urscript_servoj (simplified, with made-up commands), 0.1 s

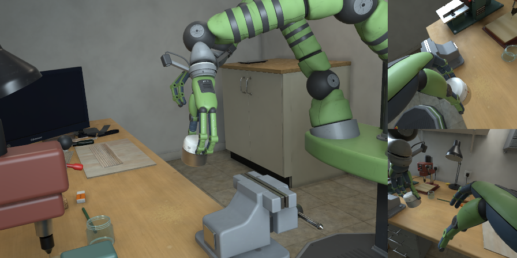R joints 0 13 8 119 133 7 -131, 641 -112 214, 25 47 -85, 95 6 31, 88, tips 15 -11 143, 23 92 144, 6 92 144. L joints -25 48 -8 64 -39 79 119, 746 103 166, 12 -24 -96, -6 -97 23, 62, tips 14 -4 146, 23 -80 144, 6 -80 144. Torso joints 323. Camera 1087 916 413, -37 -90 -24, -91 40 -7
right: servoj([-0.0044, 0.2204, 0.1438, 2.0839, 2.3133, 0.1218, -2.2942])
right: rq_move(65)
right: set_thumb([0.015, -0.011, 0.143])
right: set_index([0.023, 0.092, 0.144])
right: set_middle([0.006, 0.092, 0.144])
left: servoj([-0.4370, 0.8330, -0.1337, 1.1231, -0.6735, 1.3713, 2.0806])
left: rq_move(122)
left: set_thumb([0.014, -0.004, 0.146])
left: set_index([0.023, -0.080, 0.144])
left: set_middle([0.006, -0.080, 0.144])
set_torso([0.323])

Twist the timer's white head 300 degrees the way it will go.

right: servoj([0.0423, 0.3011, 0.1685, 2.0602, 2.3424, 0.3046, -2.3166])
right: set_thumb([0.015, -0.010, 0.142])
right: set_middle([0.006, 0.093, 0.144])
left: servoj([-0.3960, 0.8162, -0.1159, 1.0734, -0.5577, 1.4124, 2.1692])
left: rq_move(154)
left: set_thumb([0.016, -0.030, 0.148])
left: set_index([0.021, -0.059, 0.139])
left: set_middle([0.006, -0.068, 0.141])
